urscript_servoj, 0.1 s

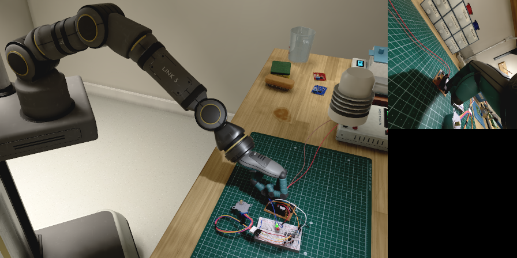R joints 46 57 -11 65 -35 5 34, 458 -547 24, 3 -36 -93, 61 -73 30, 0, tips 18 37 68, 14 41 105, 5 37 63. Torso joints 515. Camera 117 -951 559, 31 76 -58, 93 -38 0
servoj([0.7953, 0.9989, -0.1996, 1.1296, -0.6036, 0.0863, 0.5965])
rq_move(255)
set_thumb([0.018, 0.037, 0.068])
set_index([0.014, 0.041, 0.105])
set_middle([0.005, 0.037, 0.063])
set_torso([0.515])

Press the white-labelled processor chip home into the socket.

servoj([0.7991, 1.0115, -0.1965, 1.1234, -0.6040, 0.0909, 0.5947])
set_index([0.013, 0.044, 0.105])
